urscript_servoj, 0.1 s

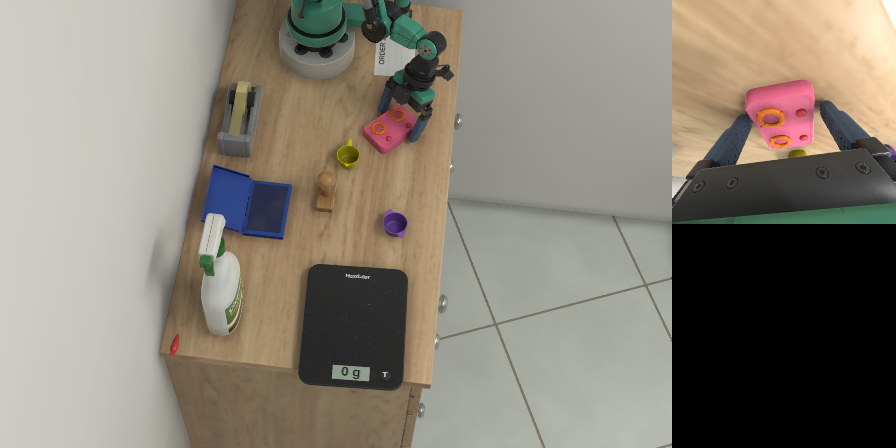R joints -62 28 166 -19 96 105, 157 173 18, 24 -24 -94, 69 72 -1, 76. Camera 1365 193 1698, -50 -6 -86, -12 99 1
servoj([-1.0853, 0.4943, 2.8927, -0.3319, 1.6686, 1.8287])
rq_move(0)

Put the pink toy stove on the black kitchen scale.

rq_move(7)
